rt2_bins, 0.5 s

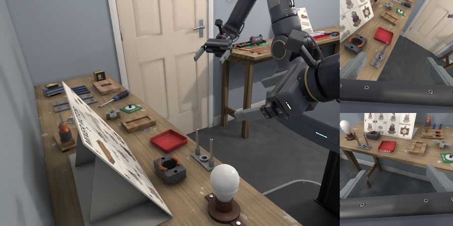R 289 -410 195, 80 46 -39, 50 -87 1, 110. L 473 95 235, 20 -86 -47, -87 -37 32, 110. Camera 821 484 449, -32 -84 -43, -92 39 -7

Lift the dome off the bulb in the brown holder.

0 201 185 121 105 155 142 0 147 141 119 160 135 151 0
